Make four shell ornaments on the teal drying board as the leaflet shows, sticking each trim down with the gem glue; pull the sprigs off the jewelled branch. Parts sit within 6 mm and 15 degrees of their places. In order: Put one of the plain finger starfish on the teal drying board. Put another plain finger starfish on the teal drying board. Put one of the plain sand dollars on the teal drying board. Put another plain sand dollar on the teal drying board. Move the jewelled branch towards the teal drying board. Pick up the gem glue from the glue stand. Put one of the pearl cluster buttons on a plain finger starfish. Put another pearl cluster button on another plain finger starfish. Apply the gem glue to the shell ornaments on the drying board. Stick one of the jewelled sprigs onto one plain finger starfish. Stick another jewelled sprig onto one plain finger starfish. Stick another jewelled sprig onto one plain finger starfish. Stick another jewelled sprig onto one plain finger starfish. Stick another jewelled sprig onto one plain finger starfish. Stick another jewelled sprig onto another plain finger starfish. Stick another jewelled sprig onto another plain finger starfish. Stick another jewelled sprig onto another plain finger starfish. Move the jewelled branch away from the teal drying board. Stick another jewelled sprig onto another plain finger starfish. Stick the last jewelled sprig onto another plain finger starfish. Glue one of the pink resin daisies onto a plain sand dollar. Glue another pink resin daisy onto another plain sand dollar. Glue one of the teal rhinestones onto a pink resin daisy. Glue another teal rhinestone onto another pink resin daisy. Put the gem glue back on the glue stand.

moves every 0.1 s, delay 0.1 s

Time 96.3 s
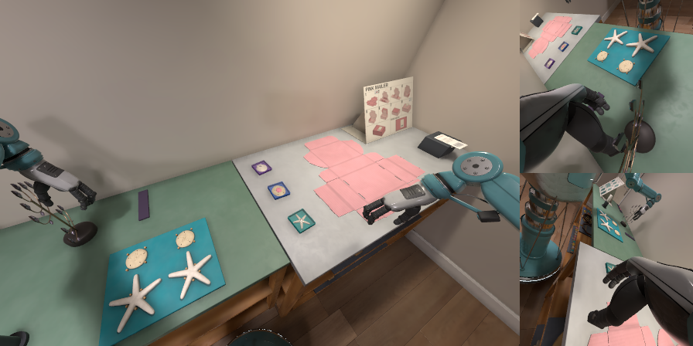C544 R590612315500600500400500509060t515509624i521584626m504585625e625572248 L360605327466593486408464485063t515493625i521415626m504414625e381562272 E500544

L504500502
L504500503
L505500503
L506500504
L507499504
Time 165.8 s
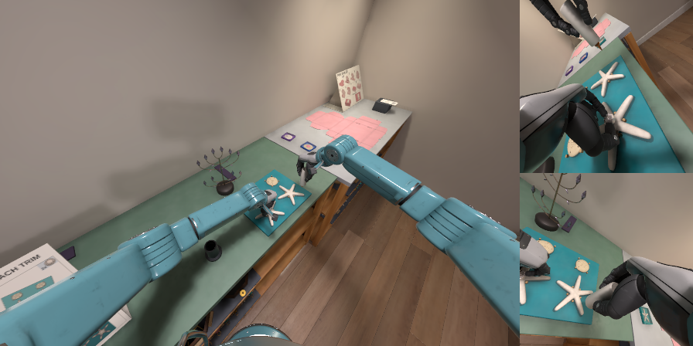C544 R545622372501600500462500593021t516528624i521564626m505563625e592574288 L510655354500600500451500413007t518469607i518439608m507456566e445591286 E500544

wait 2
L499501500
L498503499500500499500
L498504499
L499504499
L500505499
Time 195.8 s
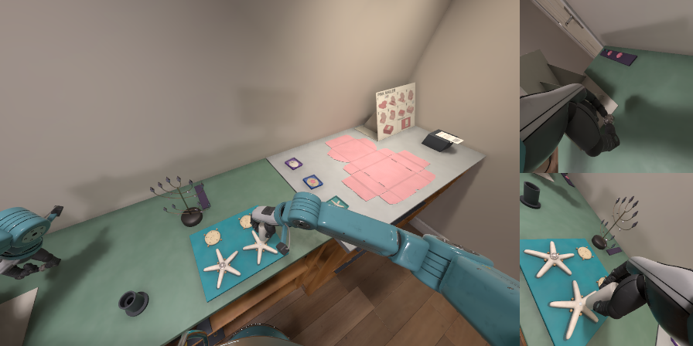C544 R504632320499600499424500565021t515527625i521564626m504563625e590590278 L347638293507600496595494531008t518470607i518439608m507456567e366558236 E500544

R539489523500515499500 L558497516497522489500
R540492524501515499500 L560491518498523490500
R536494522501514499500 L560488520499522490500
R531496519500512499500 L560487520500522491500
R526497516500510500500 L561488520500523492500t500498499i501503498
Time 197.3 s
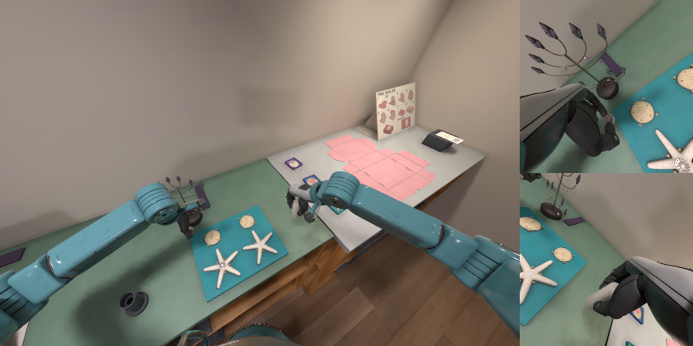C544 R532626336500600500451500587021t515527625i521564626m504563625e603583273 L450635320518595475543470415008t518470607i518439607m507456565e395591264 E500544

L563520506509528499500e529513514
Rt502509498i500494498 L562521504510528500500e529511513
L561521500510529501500e529511510
L559520497511529501500e528510508
L554516495511528501500e525507507
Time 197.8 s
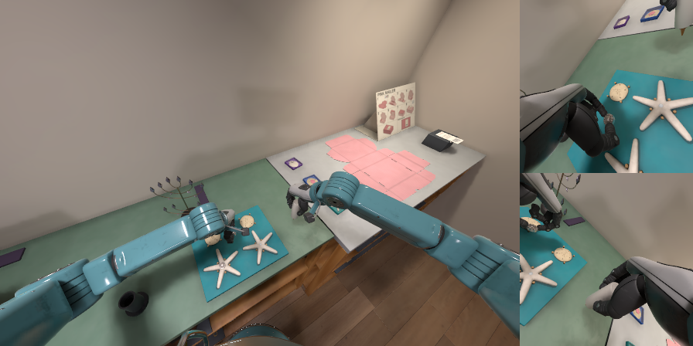C544 R532626336500600500451500587021t515528625i521564626m504563625e603583273 L480645321507599484497484401008t518470607i518439607m507456565e408597270 E500544

L548512493511526502500e522505506
L537510493509521502500e517504504
L526511494507515501500e512503502
L513513496504509500500
L504514498
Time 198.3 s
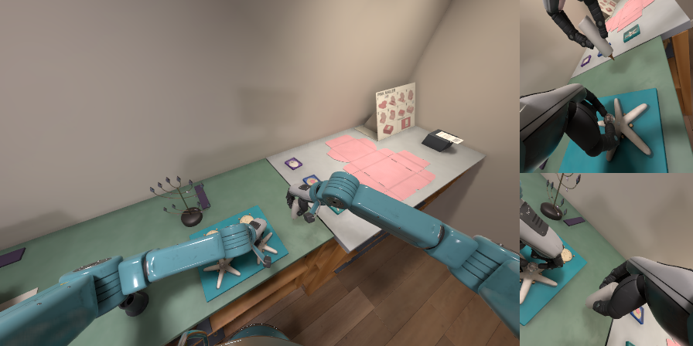C544 R532627336500600500451500587021t515528625i521564626m504563625e603583273 L500651319500600500459500409008t518470607i518439607m507456565e420599273 E500544

L500511499
L500505500
hold
hold
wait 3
L500502500
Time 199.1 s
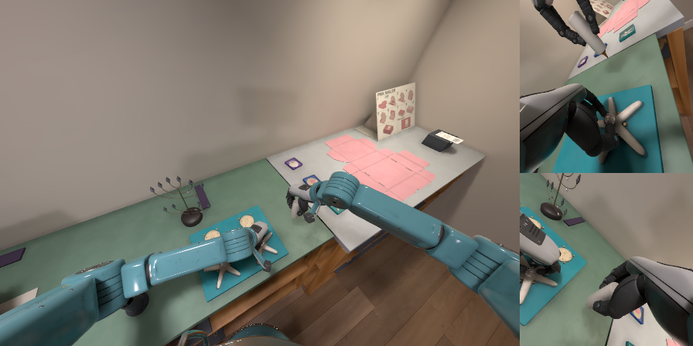C544 R532627336500600500451500587021t515528625i521564626m504563625e603583273 L500655318500600500458500409008t518470607i518439607m507456565e420600272 E500544

L499504500500500501500
L499505499
L499505499
L499505500
L499506500t499498498
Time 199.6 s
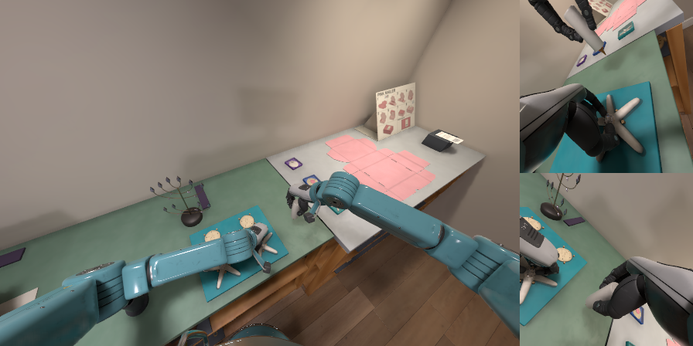C544 R532627336500600500451500587021t515528625i521564626m504563625e603583273 L500657318500600500458500409008t518470607i518439607m507456565e421601271 E500544

L500506500t499499498i501503499
L500499500t499498499i501504499
Rt501508498m501498499
hold
hold
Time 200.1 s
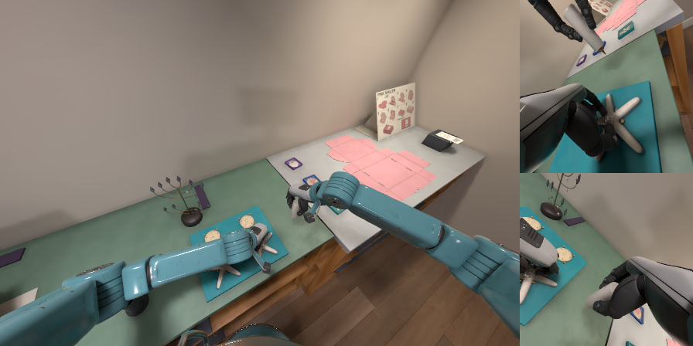C544 R532627336500600500451500587021t515528625i521564626m504563625e603583273 L500657318500600500458500409007t517469606i518439608m507456565e421601271 E500544

hold
hold
Lt500499499i500502499
Lt500500499i500501500
Lt500501500i500499500
Lt500502500i500498500
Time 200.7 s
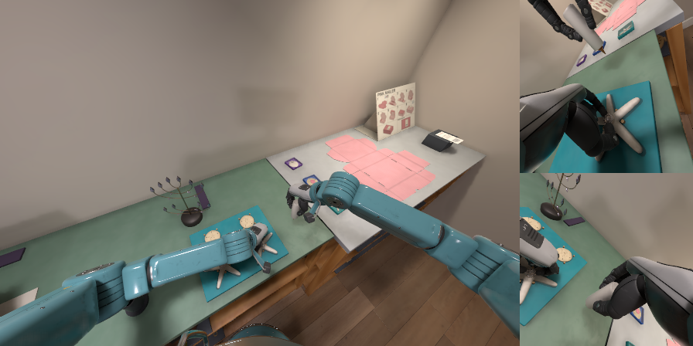C544 R532627336500600500451500587021t515527625i521564626m504562625e603583273 L500657318500600500458500409008t517469606i518438608m507456565e421601271 E500544

Lt500503501i500498500
Lt500503500i500497500
Lt499505500i499494499m500501503
Lt500503500i499495500m500500506
Lt500502500m500500506
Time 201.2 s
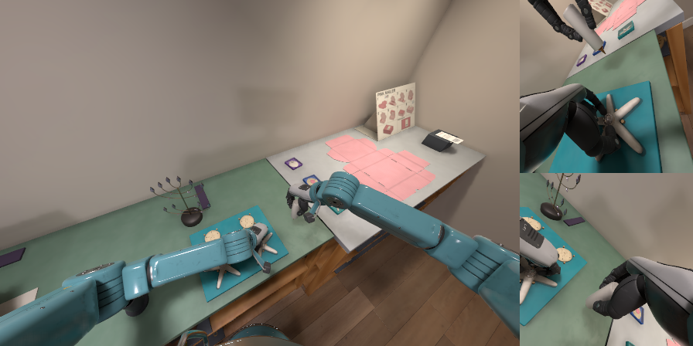C544 R532627336500600500451500587021t515527625i521564626m504562625e603583273 L500657318500600500458500409015t517475607i518433607m507456566e421601271 E500544

Lm500500506
hold
hold
E507500
E528500
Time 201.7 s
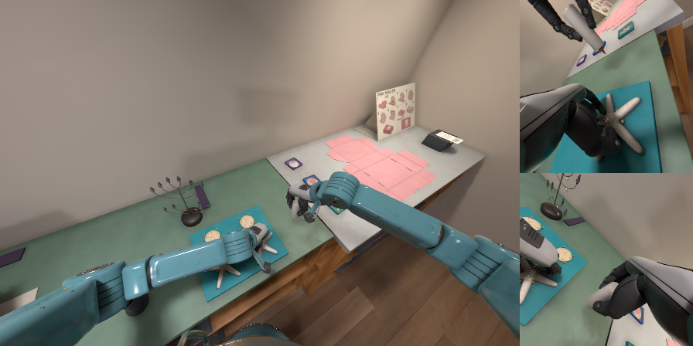C544 R532627336500600500452500588021t515527625i521564626m504562625e603583273 L501657318500600500458500409017t517476607i517431608m507457573e421601272 E500544

Lm499500501 E560500
E592500
E617500
E627500
E622500
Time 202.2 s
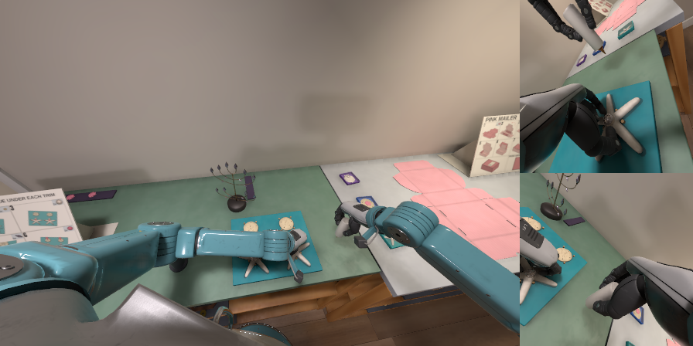C544 R579627308500600500499500600021t515527625i521564626m504562625e612583218 L542657307500600500420500440017t517476607i517431608m506457574e450601304 E528544

E601500
E568500
hold
hold
hold
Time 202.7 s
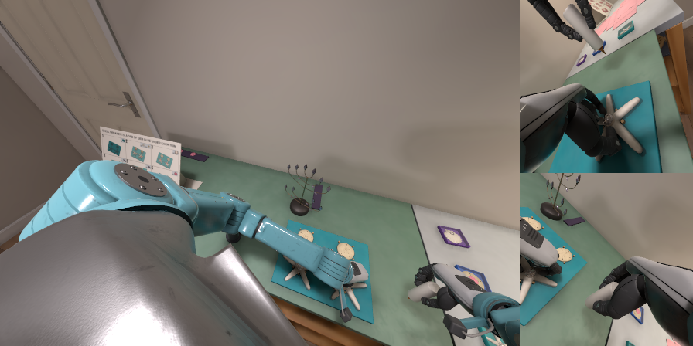C544 R602627274500600500535500594021t515527625i521564626m504562625e600583179 L567657287500600500404500473017t517476607i517431608m506457574e480601316 E550544

hold
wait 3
E490500
E465500
E433500
Rt502509498i500494499 E404500
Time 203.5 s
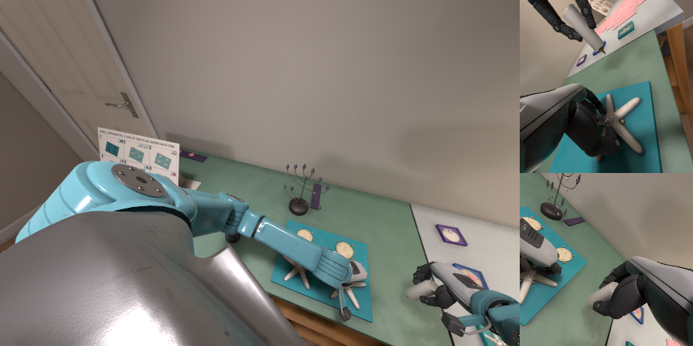C544 R600627278500600500531500595021t515527625i521564626m504562625e602583183 L565657289500600500405500469017t517476607i517431608m506457574e477601316 E547544

E388500
E390500
E409500
E443500
hold
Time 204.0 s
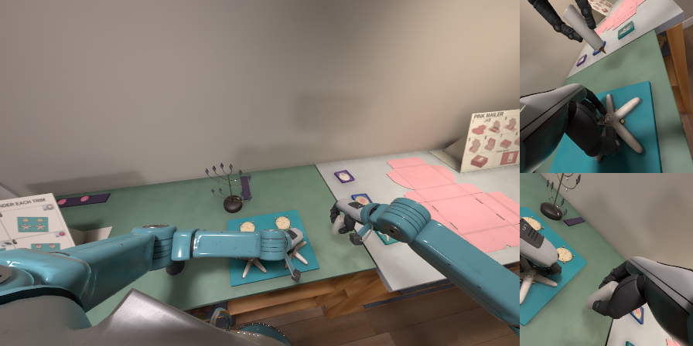C544 R556627326500600500473500596021t516528625i522564626m504562625e611583248 L521657316500600500438500422017t517476607i517431608m506457574e433601289 E514544

hold
hold
hold
hold
hold
L500494500
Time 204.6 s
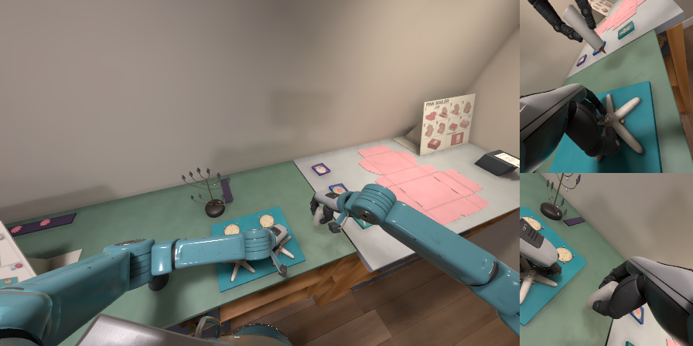C544 R550627329500600500468500595021t516528625i522564626m504562625e609583254 L516657317500600500443500418017t517476607i517431608m506457574e429601284 E510544

L500487500
L500481500
L500478500
L500480500
L500484499
